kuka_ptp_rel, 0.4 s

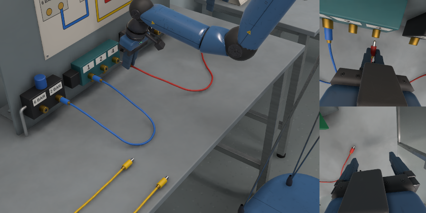R joints -6 22 87 -1 -105 6, 579 -162 135, 8 0 -100, 0 -100 0, 94. L joints 13 18 85 2 -86 -8, 598 325 94, 29 3 -96, 8 -100 0, 14. Torso joints 802. Base. Camera -362 1274 955, 52 -60 -61, -76 -65 -1

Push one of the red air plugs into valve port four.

R: PTP_REL {A1 -0.03, A2 0.03, A3 -0.05, A4 -0.02, A5 0.01, A6 0.03}
L: PTP_REL {A1 -0.23, A2 2.15, A3 -3.52, A4 0.10, A5 1.32, A6 -0.30}
L: GRIP(0.1)
